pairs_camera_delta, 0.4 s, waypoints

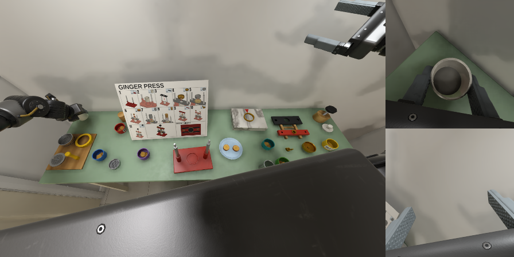R 363 -287 348, -64 -62 46, 68 -73 -3, 110. L -643 -82 731, -30 -2 95, 86 -44 27, 51. Base. Camera 648, 0 -52 -85

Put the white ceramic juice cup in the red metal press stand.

R: position x=+0 y=+1 z=-1 | L: position x=+2 y=+78 z=-143 rotation rx=-0.1 ry=+0.0 rz=-0.1 grip=-11 | base forward=+0 left=+0 turn_left=+0.0
